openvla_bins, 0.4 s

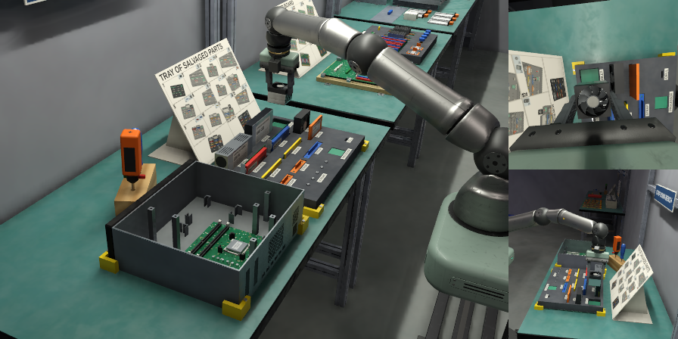R 80 -251 1750, 5 79 62, 90 24 -38, 58. Base. Camera 800, 3 -87 -49

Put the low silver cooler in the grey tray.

130 164 171 128 128 128 111 128 128 128
